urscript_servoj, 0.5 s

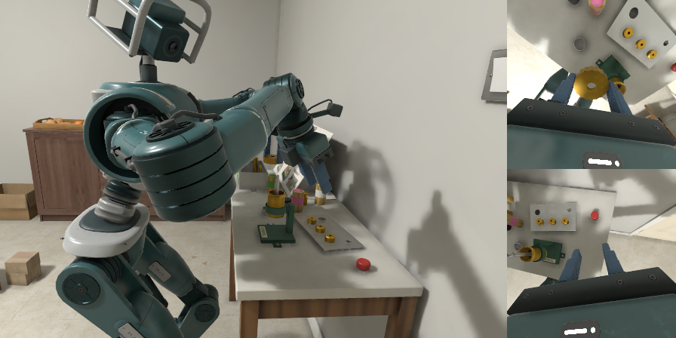R joints 96 68 -76 132 -95 80 42, 416 -213 1015, 46 20 -87, 38 -92 -1, 40. L joints 97 36 -79 116 -77 101 111, 369 107 995, -1 -1 -100, 49 -87 0, 57. Torso joints 329. Base. Camera 219 -813 1208, 9 96 -26, 100 -9 4
servoj([1.6703, 1.1944, -1.3218, 2.2987, -1.6561, 1.4042, 0.7401]) # right
rq_move(163) # right
servoj([1.6905, 0.6285, -1.3719, 2.0237, -1.3477, 1.7639, 1.9445]) # left
rq_move(123) # left
set_torso([0.329])
set_base([0.000, 0.000, 0.0000])

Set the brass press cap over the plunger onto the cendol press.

servoj([1.6699, 1.1936, -1.3222, 2.2999, -1.6580, 1.4035, 0.7417]) # right
servoj([1.7654, 0.3396, -1.4394, 1.8526, -1.3222, 1.6878, 2.2356]) # left
rq_move(146) # left
set_torso([0.330])
set_base([0.000, 0.000, 0.0001])
